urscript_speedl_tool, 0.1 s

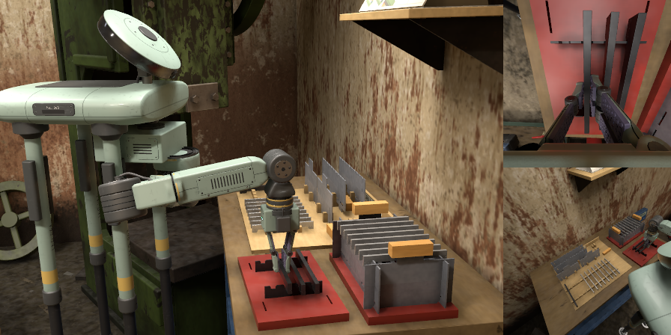R 54 561 1194, 0 100 -1, 99 0 15, 10. Base. Camera 630, -1 26 97, 100 3 0

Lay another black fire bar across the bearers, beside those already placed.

speedl(in_tool([-0.001, 0.000, 0.024, 0.00, 0.00, 0.00]), a=5)
rq_move(255)
set_base([0.000, 0.000, 0.00])
